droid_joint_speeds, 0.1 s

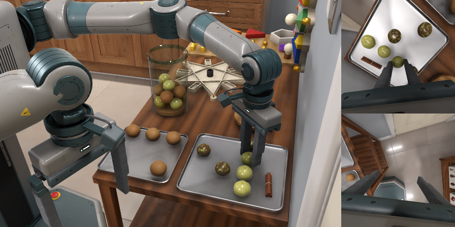R joints 102 41 -86 100 101 -99 77, 605 -221 166, 0 0 -100, -27 -96 0, 128. L joints 94 17 -101 52 99 -85 -94, 790 173 32, 0 0 -100, -79 61 0, 37. Torso joints 579. Base. Camera 925 -511 636, -39 73 -56, 90 44 -5

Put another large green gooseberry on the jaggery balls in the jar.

[0.00, 0.00, 0.00, 0.00, 0.00, 0.00, 0.00, 0.00, 0.23, 0.11, 0.10, 0.21, 0.05, -0.25, 0.14, 0.72, 0.000, 0.000, 0.000, 0.00]
